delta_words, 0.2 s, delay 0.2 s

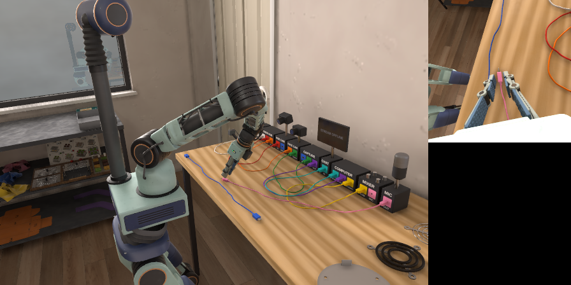R 21 635 1259, -39 87 31, 63 0 78, 23. Base. Camera 685, -2 36 93, 100 6 0

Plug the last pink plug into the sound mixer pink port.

R left 5 down 25 away 1 cw 7 B500500500
